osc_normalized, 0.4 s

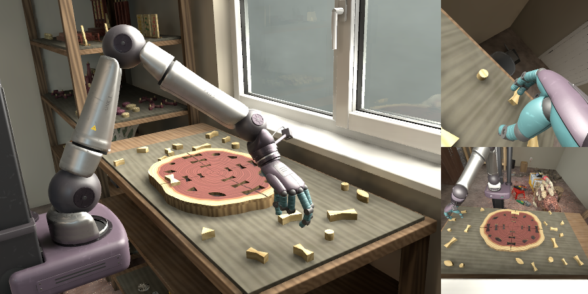R 504 -232 85, -1 0 -100, 18 -98 0, 65, tips 15 7 125, 23 87 125, 6 87 125, -10 40 66, -21 39 59. Base. Camera -94 -979 582, 46 83 -31, 86 -50 -6

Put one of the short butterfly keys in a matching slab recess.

[-0.078, -0.271, -0.095, 0.004, -0.015, -0.178, -0.35, 0.000, 0.000, 0.000, 0.000, 0.000, 0.000, 0.000, 0.000, 0.000, 0.000, 0.000, 0.000, 0.000, 0.000, 0.000, 0.000, 0.000, 0.000]
